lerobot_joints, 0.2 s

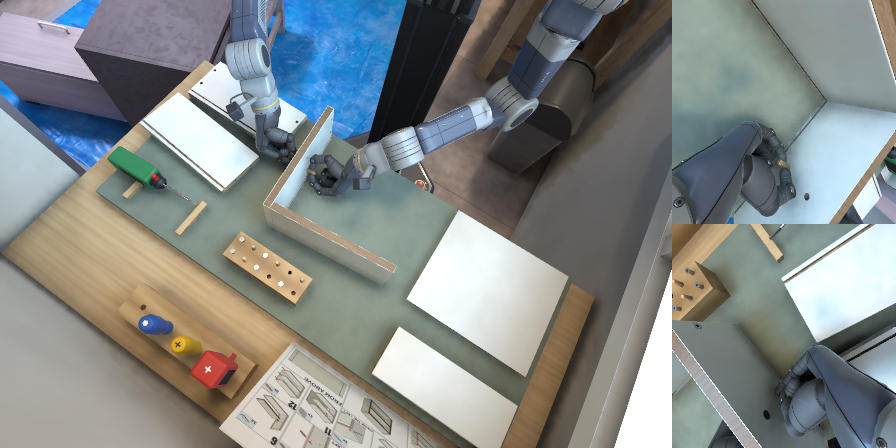R joints 96 47 -117 109 58 -62 104, 371 -159 71, 9 86 -50, 28 -50 -82, 0, tips 21 44 80, 17 46 124, 6 44 74, -10 40 66, -22 39 60. L joints -6 5 -31 90 30 -63 106, 374 -128 62, -6 -97 -25, -35 -22 91, 4, tips 17 -32 106, 20 -58 108, 6 -45 63, -10 -43 57, -22 -42 51. Torso joints 681. Base. Camera 762 39 840, -35 -7 -93, -38 92 7
{"right_j1.pos": 96.4, "right_j2.pos": 47.1, "right_j3.pos": -117.0, "right_j4.pos": 108.8, "right_j5.pos": 57.6, "right_j6.pos": -61.6, "right_j7.pos": 103.8, "right_grip.pos": 0, "right_thumb_x.pos": 20.9, "right_thumb_y.pos": 44.2, "right_thumb_z.pos": 80.2, "right_index_x.pos": 17.5, "right_index_y.pos": 46.4, "right_index_z.pos": 123.9, "right_middle_x.pos": 6.1, "right_middle_y.pos": 44.0, "right_middle_z.pos": 74.5, "right_ring_x.pos": -10.1, "right_ring_y.pos": 39.9, "right_ring_z.pos": 66.3, "right_little_x.pos": -22.1, "right_little_y.pos": 38.6, "right_little_z.pos": 59.7, "left_j1.pos": -5.5, "left_j2.pos": 5.1, "left_j3.pos": -31.2, "left_j4.pos": 89.9, "left_j5.pos": 29.8, "left_j6.pos": -62.8, "left_j7.pos": 105.6, "left_grip.pos": 5, "left_thumb_x.pos": 17.1, "left_thumb_y.pos": -32.3, "left_thumb_z.pos": 105.8, "left_index_x.pos": 20.2, "left_index_y.pos": -57.9, "left_index_z.pos": 107.6, "left_middle_x.pos": 6.4, "left_middle_y.pos": -45.4, "left_middle_z.pos": 63.0, "left_ring_x.pos": -10.2, "left_ring_y.pos": -42.8, "left_ring_z.pos": 56.9, "left_little_x.pos": -22.0, "left_little_y.pos": -41.6, "left_little_z.pos": 51.2, "t1.pos": 680.9, "forward.pos": 0.0, "left.pos": 0.0, "turn_left.pos": 0.0}

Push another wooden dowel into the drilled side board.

{"right_j1.pos": 97.3, "right_j2.pos": 47.8, "right_j3.pos": -116.9, "right_j4.pos": 108.5, "right_j5.pos": 58.8, "right_j6.pos": -61.5, "right_j7.pos": 102.4, "right_grip.pos": 0, "right_thumb_x.pos": 20.9, "right_thumb_y.pos": 44.1, "right_thumb_z.pos": 80.2, "right_index_x.pos": 17.0, "right_index_y.pos": 45.8, "right_index_z.pos": 123.8, "right_middle_x.pos": 6.1, "right_middle_y.pos": 44.0, "right_middle_z.pos": 74.4, "right_ring_x.pos": -10.5, "right_ring_y.pos": 40.2, "right_ring_z.pos": 66.5, "right_little_x.pos": -22.0, "right_little_y.pos": 38.6, "right_little_z.pos": 59.6, "left_j1.pos": -4.6, "left_j2.pos": 4.3, "left_j3.pos": -30.5, "left_j4.pos": 90.6, "left_j5.pos": 30.2, "left_j6.pos": -63.6, "left_j7.pos": 104.1, "left_grip.pos": 6, "left_thumb_x.pos": 17.1, "left_thumb_y.pos": -32.7, "left_thumb_z.pos": 105.6, "left_index_x.pos": 20.2, "left_index_y.pos": -60.4, "left_index_z.pos": 107.7, "left_middle_x.pos": 6.4, "left_middle_y.pos": -45.4, "left_middle_z.pos": 63.0, "left_ring_x.pos": -10.3, "left_ring_y.pos": -43.0, "left_ring_z.pos": 57.3, "left_little_x.pos": -21.7, "left_little_y.pos": -41.6, "left_little_z.pos": 51.2, "t1.pos": 680.8, "forward.pos": 0.0, "left.pos": 0.0, "turn_left.pos": 0.0}
